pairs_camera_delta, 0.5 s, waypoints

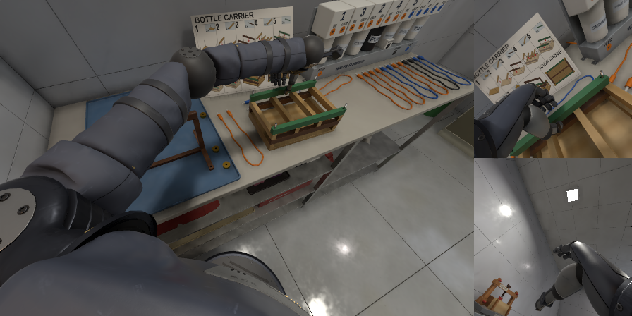R 136 -372 -62, 23 -79 57, -5 -60 -80, 96, tips 15 -12 123, 21 106 124, 4 106 125, -13 107 122, -28 104 102. L 181 -272 692, 2 48 88, 22 85 -47, 32, tips 15 -23 125, 21 -71 126, 4 -70 125, -12 -71 121, -27 -73 109. Base. Head 25 55. Camera 523, 0 -57 -82

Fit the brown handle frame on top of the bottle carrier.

R: position x=+0 y=+0 z=+0 index index_x=+0 index_y=+0 index_z=+0 ring ring_x=+0 ring_y=+0 ring_z=+0 | L: position x=-171 y=+21 z=-88 rotation rx=+0.0 ry=+0.0 rz=-0.1 grip=+1 thumb thumb_x=+0 thumb_y=+0 thumb_z=+0 index index_x=+0 index_y=+0 index_z=+0 middle middle_x=+0 middle_y=+0 middle_z=+0 ring ring_x=+0 ring_y=+1 ring_z=+0 little little_x=+0 little_y=+0 little_z=+0 | base forward=+0 left=+0 turn_left=+0.0 | head pan=+0.1 tilt=-0.1
